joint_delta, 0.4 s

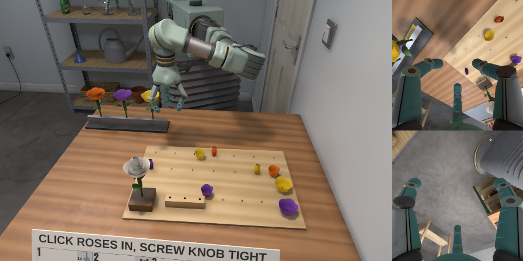R joints -1 136 8 108 -74 97 79, 348 -399 343, 0 0 -100, 0 100 0, 142, tips 0 -82 147, 71 41 147, -71 41 147. L joints 99 93 -78 112 -135 138 108, 313 519 205, 3 0 -100, -77 64 -2, 65, tips 0 40 147, 35 -20 146, -35 -20 146. Torso joints 313. Base. Camera 492 1307 672, -28 -76 -58, -94 34 0

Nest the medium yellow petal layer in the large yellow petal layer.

R499500500499500500500500 L470641510431481472430499t500500500i500500500m500500500 B500500500
